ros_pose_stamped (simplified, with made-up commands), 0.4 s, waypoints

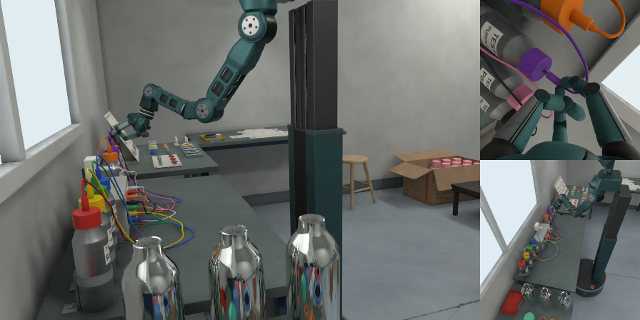R 592 -322 252, 90 -1 -44, 44 0 90, 17, tips 0 30 107, 9 5 153, -9 5 153. Base. Camera 497 1277 447, -25 -95 -20, -96 26 -5
pose: {position: {x: 0.5918, y: -0.3216, z: 0.2516}, orientation: {x: 0.603, y: 0.598, z: 0.370, w: 0.376}}
gripper: {position: 0.0166}
thumb: {thumb_x: 0.0000, thumb_y: 0.0296, thumb_z: 0.1066}
index: {index_x: 0.0089, index_y: 0.0051, index_z: 0.1535}
middle: {middle_x: -0.0086, middle_y: 0.0050, middle_z: 0.1534}
base: {forward: 0.0000, left: 0.0000, turn_left: 0.000}

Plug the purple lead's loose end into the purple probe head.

pose: {position: {x: 0.5922, y: -0.3208, z: 0.2286}, orientation: {x: 0.607, y: 0.600, z: 0.368, w: 0.369}}
gripper: {position: 0.0171}
thumb: {thumb_x: 0.0000, thumb_y: 0.0294, thumb_z: 0.1063}
index: {index_x: -0.0050, index_y: -0.0028, index_z: 0.1440}
middle: {middle_x: 0.0048, middle_y: -0.0030, middle_z: 0.1439}
base: {forward: 0.0001, left: 0.0000, turn_left: 0.000}
